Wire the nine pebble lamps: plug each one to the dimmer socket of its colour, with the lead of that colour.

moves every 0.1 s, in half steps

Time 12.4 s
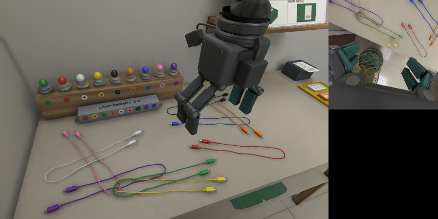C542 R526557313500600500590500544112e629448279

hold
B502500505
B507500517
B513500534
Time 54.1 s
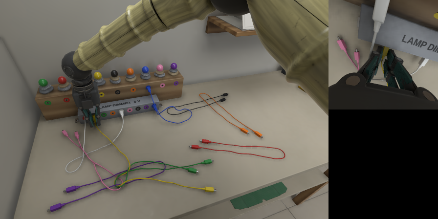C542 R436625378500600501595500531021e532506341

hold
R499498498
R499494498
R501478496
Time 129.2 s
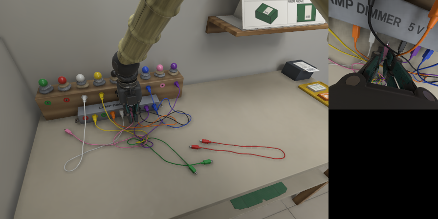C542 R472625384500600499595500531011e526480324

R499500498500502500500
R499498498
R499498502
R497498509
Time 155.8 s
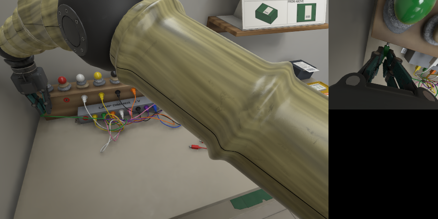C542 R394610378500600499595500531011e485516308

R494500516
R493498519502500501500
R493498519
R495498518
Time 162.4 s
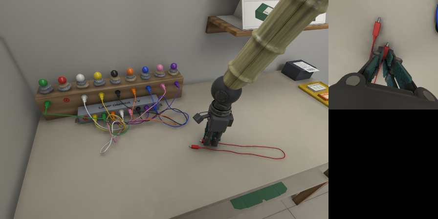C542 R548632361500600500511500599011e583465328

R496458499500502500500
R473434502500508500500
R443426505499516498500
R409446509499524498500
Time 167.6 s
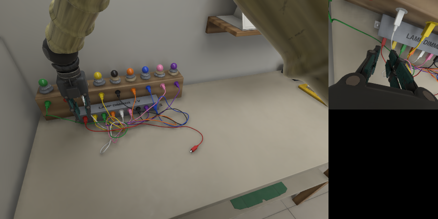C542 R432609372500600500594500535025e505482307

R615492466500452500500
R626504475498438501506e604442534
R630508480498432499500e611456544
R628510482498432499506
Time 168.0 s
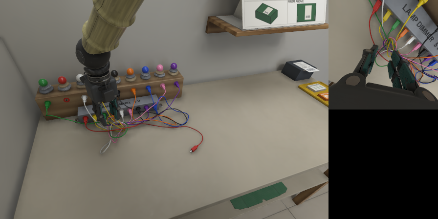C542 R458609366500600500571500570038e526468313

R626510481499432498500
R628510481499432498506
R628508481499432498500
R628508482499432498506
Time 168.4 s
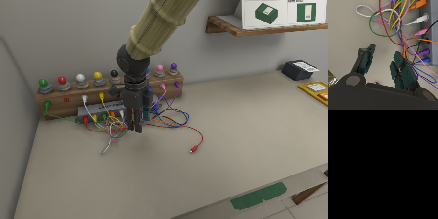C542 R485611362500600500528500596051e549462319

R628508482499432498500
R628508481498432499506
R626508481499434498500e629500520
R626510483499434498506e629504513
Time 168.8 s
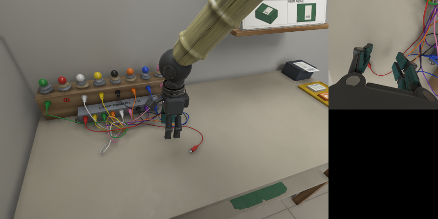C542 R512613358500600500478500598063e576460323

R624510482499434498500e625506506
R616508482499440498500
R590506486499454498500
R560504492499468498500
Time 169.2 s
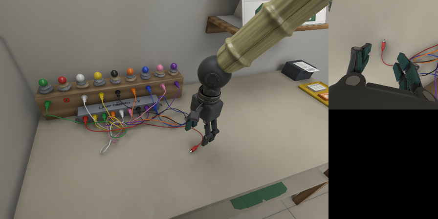C542 R536615354499600500439499579070e601462324

R529502498499484498500
R508500500499496498503
hold
R500498500
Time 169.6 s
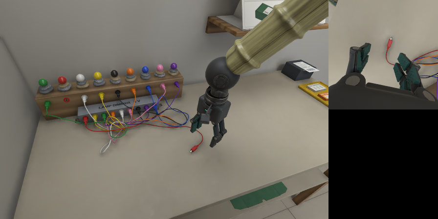C542 R540615354500600500433500574073e606462324

hold
hold
hold
hold
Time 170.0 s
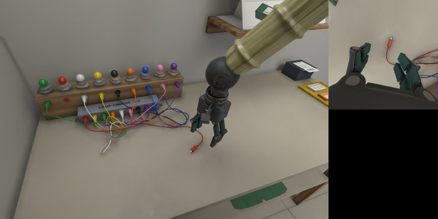C542 R540615354500600500433500574073e606462323

R492516502502498499460
R487534504502498499460
R478556504500498500460
R478568504500498500474e448540543
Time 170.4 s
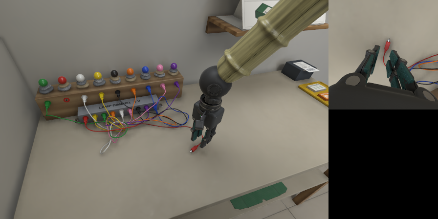C542 R536624355500600500432500573026e598465328

R486562502e456536536
R496544501e467524522
R499520498e482512510
Re494504502
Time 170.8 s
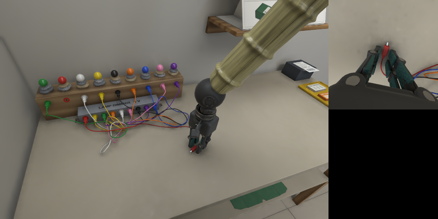C542 R535632355500600500432500573024e591471333

R499502498
hold
R499502498500500500476
hold
hold
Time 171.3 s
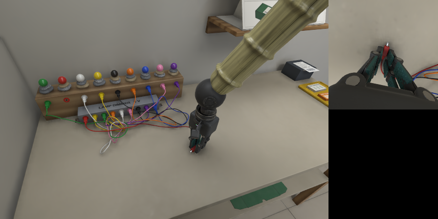C542 R535632355500600501432500573011e591471333

R500500500
hold
hold
R500480500
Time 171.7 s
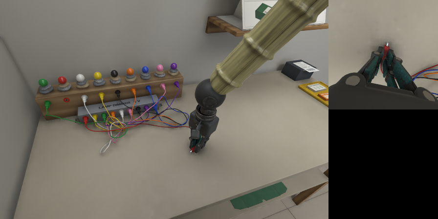C542 R535632355500600500432500573011e591471333

R494458502499502498500
R472434504500512500500
R442426509500526500500
R410444512499540498500
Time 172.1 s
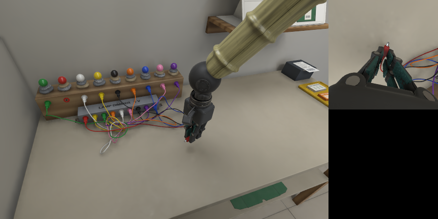C542 R527618357500600500442500582011e593465328

R388472517499552498500
R377486520500556500500
R377488520501556502500
R378486518501558502500e395508492
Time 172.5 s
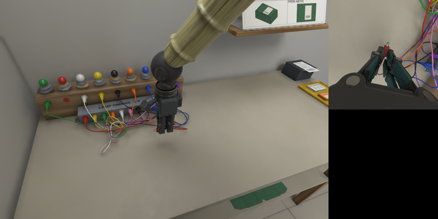C542 R501615361501600500480501598011e570464326

R378486518502558501500e398510489
R377488520502556501500e397512483
R379488520501556502500
R380488519501556502500
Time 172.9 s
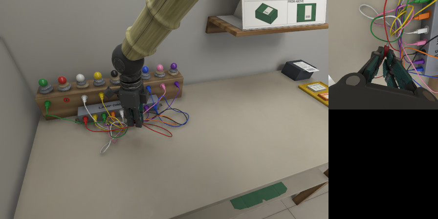C542 R475612365501600499523501597011e547467323

R379486520502556501500
R379486520502558499500
R379486520502558499500
R379488522501556502500
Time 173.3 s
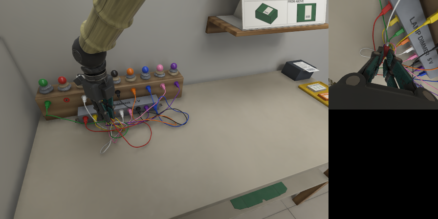C542 R449609369502600499561500579011e524473317

R379486522501556502500
R379486522502556501500
R379488520502556501500
R386496524502552501500
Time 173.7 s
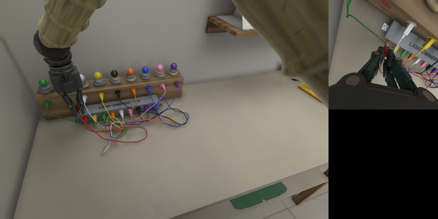C542 R422606374501600499588500547011e505485311

R400506530502544501500
R437520533501528502500
R472526531501512502500
R496518520
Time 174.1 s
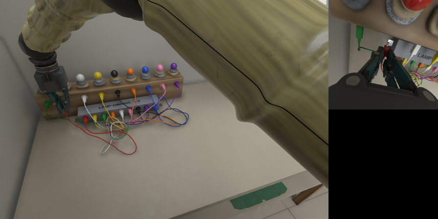C542 R410610380500600498595500531011e494501311

hold
R502498499
hold
hold
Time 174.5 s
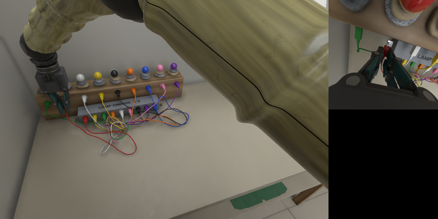C542 R410611380500600499595500531011e494502311

R498500509
R496498514
R494500516
R495500518
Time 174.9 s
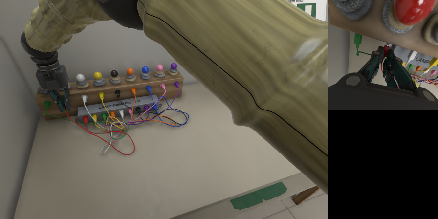C542 R410611383500600499595500531011e493504312

R495500518502500499500
R495498518
R495500518504500501500
R495500518
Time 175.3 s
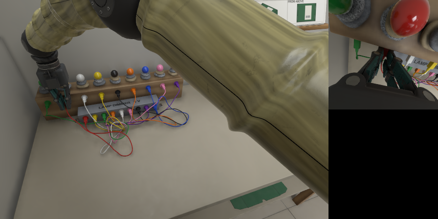C542 R409611385501600499595500531011e493508313

hold
hold
R498500507
R501500502502500501517
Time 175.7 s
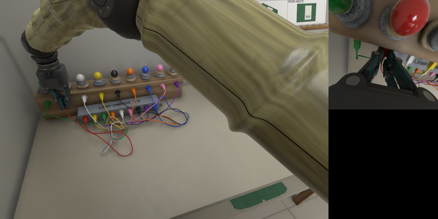C542 R409611385500600500595500531011e493508313

hold
R502500499
R501498498
R499494498
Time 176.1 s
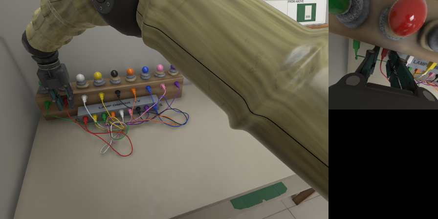C542 R409611385500600500595500531028e493507313

R501482496
R505466488500500500508
R513452459
R522448429498500501519e523410466
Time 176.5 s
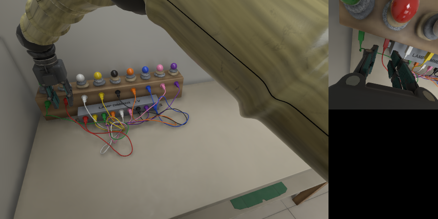C542 R411603379500600500595500531040e494499310

R529450408e528398454
R532456398500500500512e528400446
R534460396499500498500
R534458396499498498510
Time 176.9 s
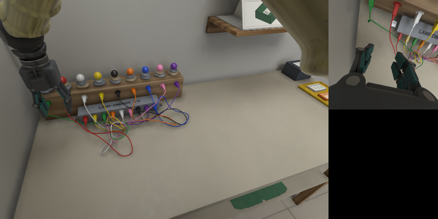C542 R418594358499600500595500531062e500478299

R532458398
R530462405498500499504
R522472429
R515484454
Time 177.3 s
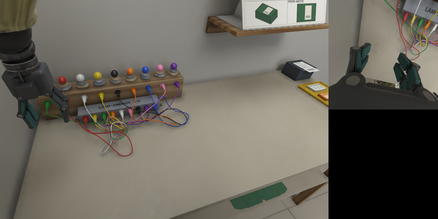C542 R424587341500600500595500531072e506463286

R508494477
hold
hold
hold
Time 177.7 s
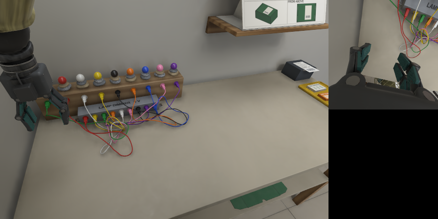C542 R424587339500600499595500531072e506461285

hold
hold
hold
hold
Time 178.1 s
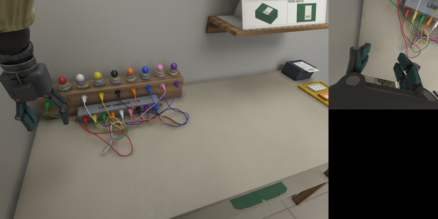C542 R424587339500600499595500531072e506461285

hold
hold
hold
hold
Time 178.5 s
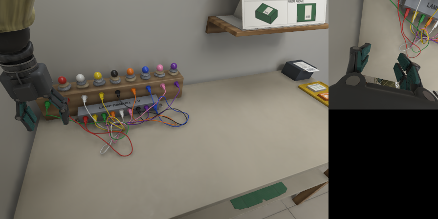C542 R424587339500600499595500531072e506461285

done
